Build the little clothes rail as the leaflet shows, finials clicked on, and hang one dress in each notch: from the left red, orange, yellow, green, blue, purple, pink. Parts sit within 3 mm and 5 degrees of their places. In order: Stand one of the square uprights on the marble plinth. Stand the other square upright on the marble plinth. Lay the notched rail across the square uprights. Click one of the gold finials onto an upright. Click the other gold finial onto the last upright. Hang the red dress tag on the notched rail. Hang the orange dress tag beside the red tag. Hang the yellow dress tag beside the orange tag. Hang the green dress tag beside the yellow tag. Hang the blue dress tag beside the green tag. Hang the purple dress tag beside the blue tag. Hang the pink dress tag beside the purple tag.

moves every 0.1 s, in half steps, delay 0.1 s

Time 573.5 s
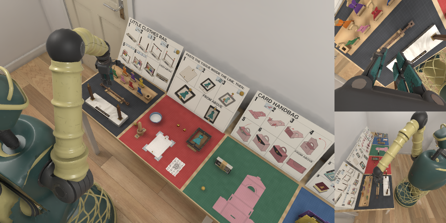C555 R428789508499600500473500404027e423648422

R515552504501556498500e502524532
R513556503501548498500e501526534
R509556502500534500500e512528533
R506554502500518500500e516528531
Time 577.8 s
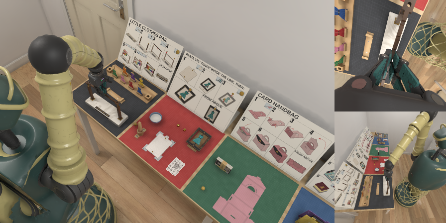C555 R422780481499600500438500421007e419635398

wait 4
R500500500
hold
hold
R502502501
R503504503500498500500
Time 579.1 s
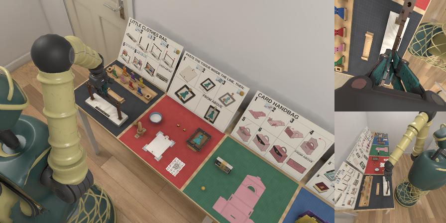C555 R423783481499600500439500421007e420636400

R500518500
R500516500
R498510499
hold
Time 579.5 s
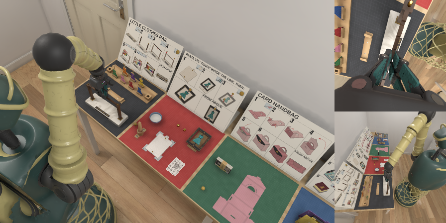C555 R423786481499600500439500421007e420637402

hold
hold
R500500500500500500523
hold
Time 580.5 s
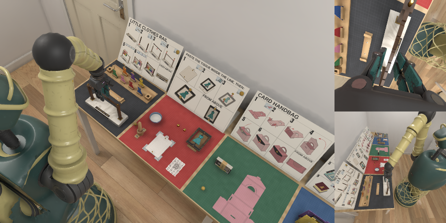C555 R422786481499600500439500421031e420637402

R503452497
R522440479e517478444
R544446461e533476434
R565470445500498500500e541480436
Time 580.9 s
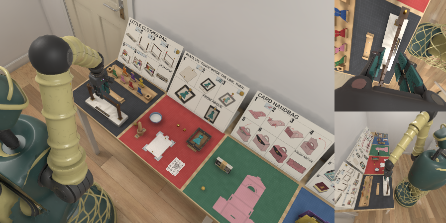C555 R426776478500600500439500421037e423632391

R578492432
R583500428
R585502427498498499500e548492444
R583502428498496499500
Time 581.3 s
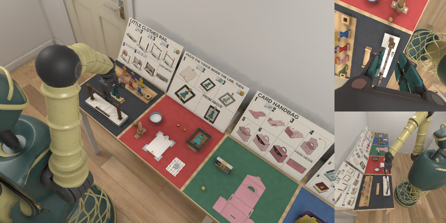C555 R445774461499600501440500420037e434630377

R581502429
R570502438498498499500e541498449
R559500450e566506443
R555502454498498499500e599518431
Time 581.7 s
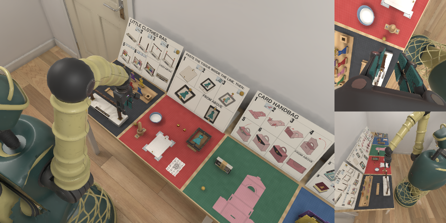C555 R459774449499600501441500419036e447630364

R551502456e620530422
R545500460e621540420
R542500464e621550420
R543500465498498499500e621564417
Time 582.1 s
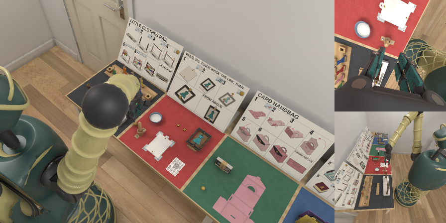C555 R471774439499600501442500419037e473639346

R543502465e619576416
R542502464e615586415
R540500466e608596417
R539500467500498497500e602606421
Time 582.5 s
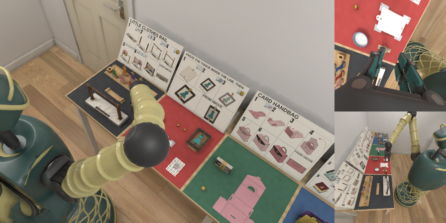C555 R479774431499600500443500418037e498658327

R540502466e594614424
R543502465e585622427
R543502465e575628432
R540502466e566630437
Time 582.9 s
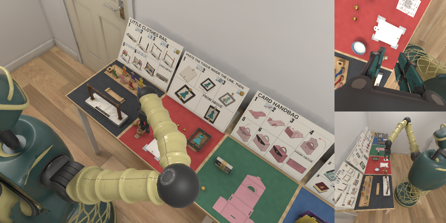C555 R489775424499600501443500418037e517685309

R542500464498498499500e555632441
R544500461e545636444
R546500462e537636450
R547500461498498499500e528636459
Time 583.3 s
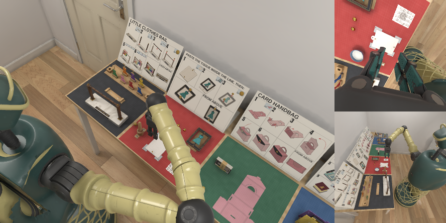C555 R498775415499600501444500417037e528716297

R552500457e520640459
R556500453498498499500e510640465
R560502448e502638468
R569502443498498499500e494632469
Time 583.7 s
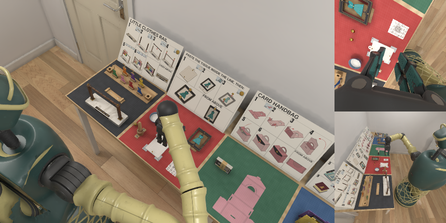C555 R510775405499600501445501416037e530748288

R576502438e482614468
R581502429e473590463
R577500433497498497500e473562463
R559498450e478526467
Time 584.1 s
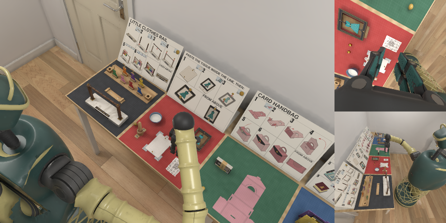C555 R527776391499600502446501416037e525770280

R542498464e483502473
R534498471498498499500e485494477
R531498474498498499500e486496479
R539498467e483496473
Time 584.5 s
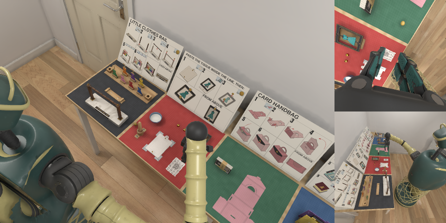C555 R536776382499600501447500415037e521770274

R552500457e480498471
R561502446500498500500e475500464
R566516443
R566532443498498499500
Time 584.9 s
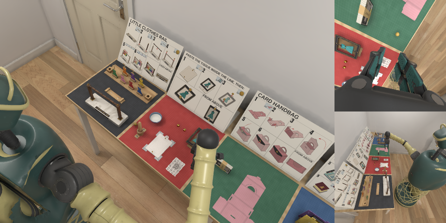C555 R548776372499600501448500414037e516771267

R551558456
R530580475
R512592489
R501594498
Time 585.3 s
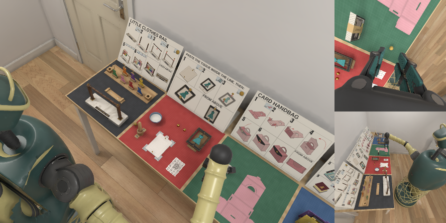C555 R559791363499600500449500414037e510776261

R495584503
R493570505
R492550504
R493532502
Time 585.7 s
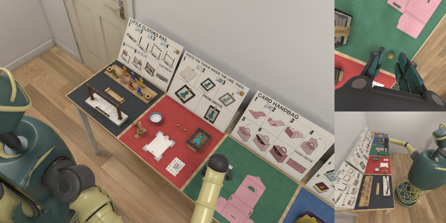C555 R559809363499600500449499414037e507778259

R496514502
R497504503
hold
hold
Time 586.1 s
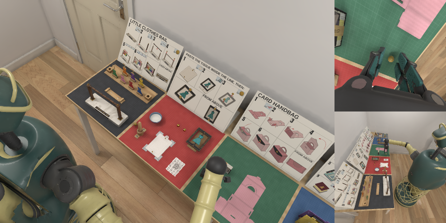C555 R559812363500600500449500414037e507778258

hold
hold
hold
hold
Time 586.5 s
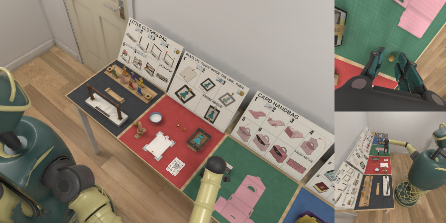C555 R558812363500600500449500414037e506779258

hold
hold
hold
R503502497
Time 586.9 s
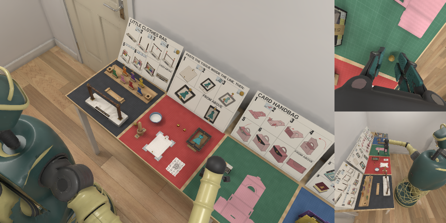C555 R558812363500600500449500414037e506779258

hold
R499498502
hold
hold
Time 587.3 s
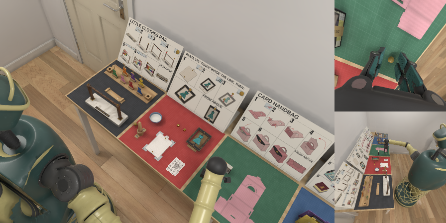C555 R559812363499600500449500414037e506779258

R499514494
R501530486
R500530487
R498520496
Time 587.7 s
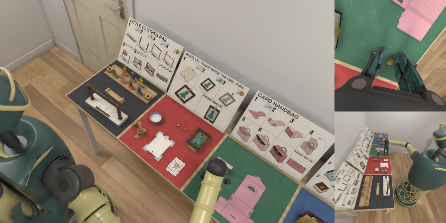C555 R559817361499600500449500414037e504780256

R499510502
hold
hold
R497498500500500500464
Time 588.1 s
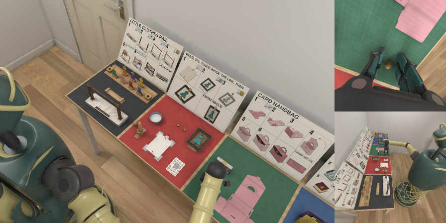C555 R559818361500600500449500414037e504780256

hold
hold
hold
hold
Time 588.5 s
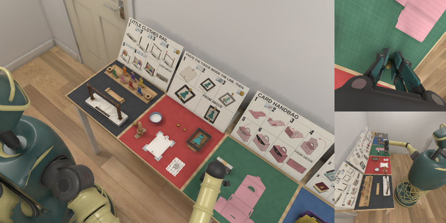C555 R559818361500600500449500414017e504780256

hold
hold
hold
hold
hold
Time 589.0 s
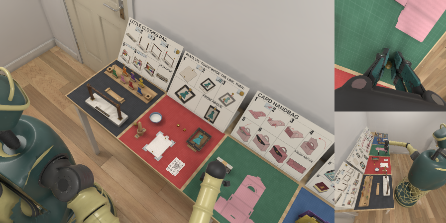C555 R559818361499600500449500414017e504780256

R497498503
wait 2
R497498500
hold
R497494500
R499474502
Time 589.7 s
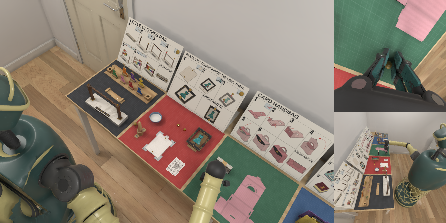C555 R559818361499600500449500414017e504780256

R499448502e508502509
R499420502e511496509
R497400500500502500500e515470507
R497390500e519450508
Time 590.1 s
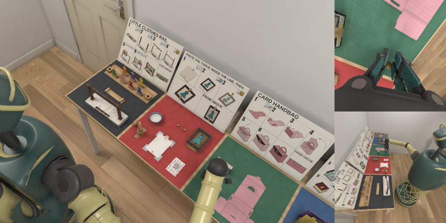C555 R559802360500600501448501414017e506777258

R495388503499502502500e523448513
R490388510497502500500e525448517
R479394519497502500500e526458521
R456418539500502500500
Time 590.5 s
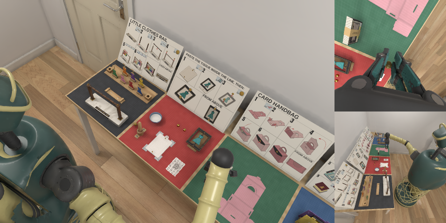C555 R558781361500600501447500415017e512767262

R434444557500504500500
R421470570
R417490574499502502500
R414500575
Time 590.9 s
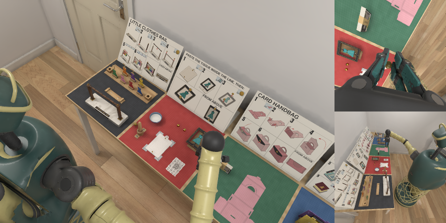C555 R544771374500600500445501416017e519761270

R414502575500502503500
R417502574502502501500
R420504574502502501500
R419506571
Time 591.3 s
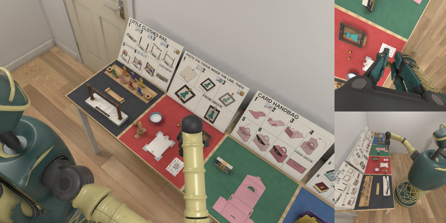C555 R523770393501600500444500417017e526755281

R422506571500502503500
R418504573500504503500
R414500575
R411500575502502501500
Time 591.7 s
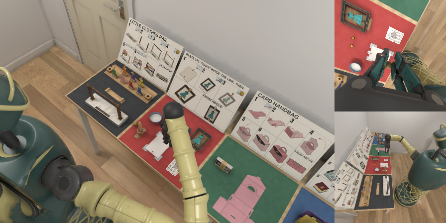C555 R508771406500600499443499418017e534746297

R414500575
R417502574502502501500
R417502574
R414502575502502501500
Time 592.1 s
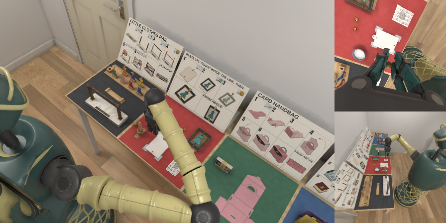C555 R488771425500600500442500419017e540735319

R413500576502502501500e511456617
R414500575502502501500e505460622
R417502574502502501500e499462620
R425502568502502501500
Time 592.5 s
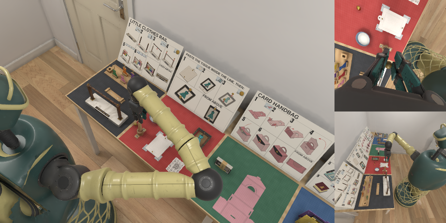C555 R472771439500600500441500420017e541725346

R431502560
R439502554502502501500e474434574
R448502545e461400551
R453498539502502501500e453390539
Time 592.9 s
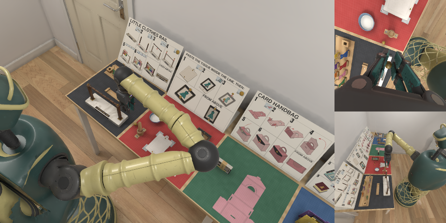C555 R458772452500600499440499420017e536710363

R456498536e450398537
R462510534e453416536
R470522527e458436533
R483526517502502501500e470458522
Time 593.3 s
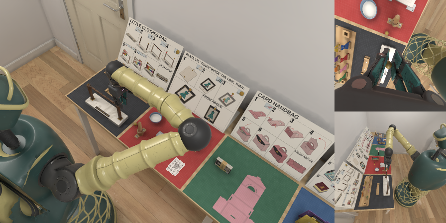C555 R449773460499600500439499421017e525691371

R495524506e485480509
R500516500
hold
hold
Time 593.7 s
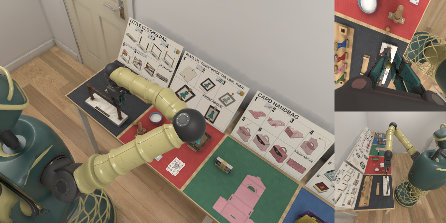C555 R448778461499600500439500421017e524689373

hold
hold
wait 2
R500502500
R502504501
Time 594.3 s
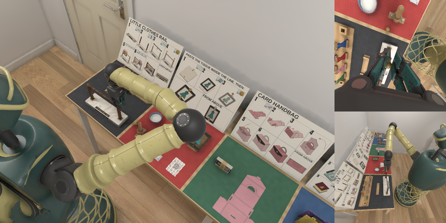C555 R448778461499600500439500421017e524689373

R502506501
R499508502
R499510502
R500510500
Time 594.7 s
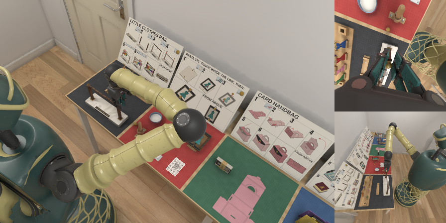C555 R448779461499600500439500421017e524689373

hold
hold
hold
R499506502e492490504
